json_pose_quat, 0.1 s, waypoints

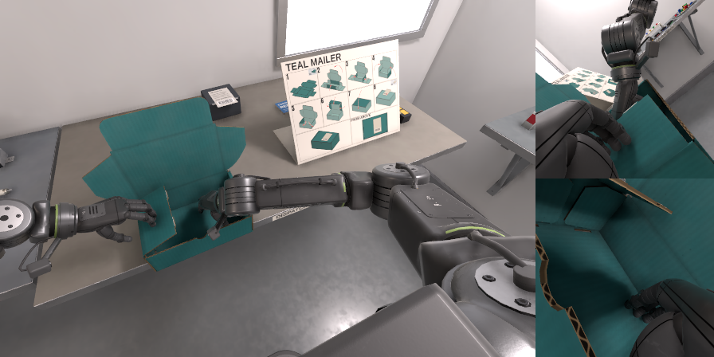R 490 -45 13, 3 1 -100, 89 45 4, 81, tips 13 -10 102, 18 89 104, 3 89 106, -11 90 103, -23 88 86. L 476 111 97, 3 -35 -94, -10 93 -35, 48, tips 13 -8 104, 17 -68 105, 3 -71 105, -11 -70 102, -22 -70 93. Base. Camera 120 -30 570, 60 -27 -75, -41 -91 0
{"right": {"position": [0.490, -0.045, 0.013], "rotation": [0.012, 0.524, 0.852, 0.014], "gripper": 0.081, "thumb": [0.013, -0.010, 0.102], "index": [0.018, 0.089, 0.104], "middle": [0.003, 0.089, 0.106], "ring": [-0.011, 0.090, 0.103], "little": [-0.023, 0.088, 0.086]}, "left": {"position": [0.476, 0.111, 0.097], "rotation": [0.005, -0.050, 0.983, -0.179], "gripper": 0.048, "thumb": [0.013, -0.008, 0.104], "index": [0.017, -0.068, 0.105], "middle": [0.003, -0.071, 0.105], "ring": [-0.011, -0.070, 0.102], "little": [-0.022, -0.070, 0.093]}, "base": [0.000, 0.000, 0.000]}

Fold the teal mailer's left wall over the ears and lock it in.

{"right": {"position": [0.489, -0.046, 0.003], "rotation": [0.005, 0.522, 0.853, 0.009], "gripper": 0.072, "thumb": [0.017, -0.006, 0.103], "index": [0.018, 0.089, 0.105], "middle": [0.005, 0.084, 0.108], "little": [-0.023, 0.087, 0.086]}, "left": {"position": [0.483, 0.092, 0.070], "rotation": [0.030, -0.045, 0.996, -0.068], "gripper": 0.065, "thumb": [0.013, -0.003, 0.104], "index": [0.018, -0.078, 0.105], "middle": [0.003, -0.079, 0.105], "ring": [-0.011, -0.076, 0.102], "little": [-0.023, -0.077, 0.091]}}
